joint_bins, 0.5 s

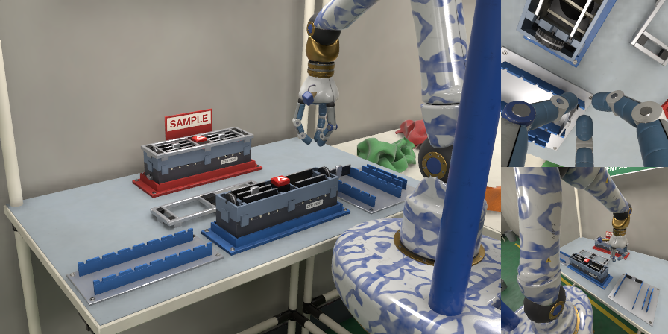R joints -1 11 -10 113 3 56 -11, 446 -51 147, 0 1 -100, 100 0 0, 18, tips 0 -17 147, 15 9 147, -15 9 147. Torso joints 525. Base. Camera -449 839 563, 73 -57 -37, -61 -79 2

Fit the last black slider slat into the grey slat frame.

162 160 118 100 139 125 81 33 128 128 128 128 128 128 128 128 128 128 128 128 128
